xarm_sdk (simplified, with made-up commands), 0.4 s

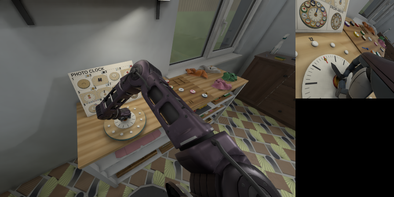R 523 -109 38, 1 -4 -100, 33 -94 4, 4, tips 16 27 91, 15 49 92, 6 38 53, -9 36 47, -19 36 43. Base. Camera 123 -43 556, 64 -37 -67, -50 -87 0
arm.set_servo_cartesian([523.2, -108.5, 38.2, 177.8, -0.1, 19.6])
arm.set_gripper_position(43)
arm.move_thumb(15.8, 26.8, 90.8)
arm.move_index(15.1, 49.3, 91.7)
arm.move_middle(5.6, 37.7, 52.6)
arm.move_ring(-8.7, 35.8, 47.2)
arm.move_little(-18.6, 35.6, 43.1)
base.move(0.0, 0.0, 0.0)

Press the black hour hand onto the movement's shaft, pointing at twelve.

arm.set_servo_cartesian([522.6, -108.7, 31.0, 177.6, 0.2, 20.1])
arm.set_gripper_position(0)
arm.move_thumb(18.5, 53.2, 73.1)
arm.move_index(21.7, 24.5, 70.2)
arm.move_middle(5.6, 37.8, 52.5)
arm.move_ring(-8.5, 35.7, 47.3)
arm.move_little(-18.3, 35.7, 43.2)
base.move(0.0, -0.2, 0.0)
